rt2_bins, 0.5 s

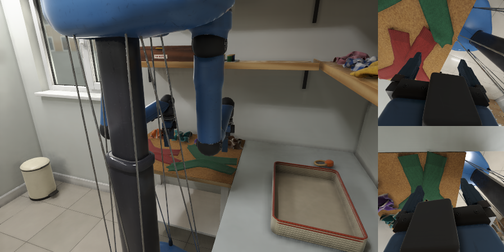R 400 -155 942, 0 0 -100, -93 -37 0, 94. L 298 133 948, 0 0 -100, -93 -37 0, 94. Base. Camera -633 -570 1460, 80 49 -35, 52 -85 -2

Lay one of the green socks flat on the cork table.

0 127 128 96 128 128 128 0 128 128 96 128 128 128 0 128 128 128
